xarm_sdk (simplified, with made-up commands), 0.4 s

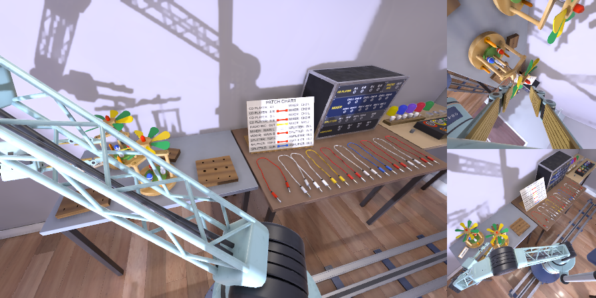R 729 44 288, -32 -91 -26, 37 -38 85, 50. Base. Camera 34 144 721, 48 -60 -64, -78 -62 0
arm.set_servo_cartesian([728.8, 44.0, 287.5, 107.2, 27.1, -11.4])
arm.set_gripper_position(241)
base.move(0.0, 0.0, 0.0)

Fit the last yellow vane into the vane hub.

arm.set_servo_cartesian([708.8, 2.9, 328.1, 135.9, 18.5, -15.7])
base.move(-0.1, -0.2, 0.0)
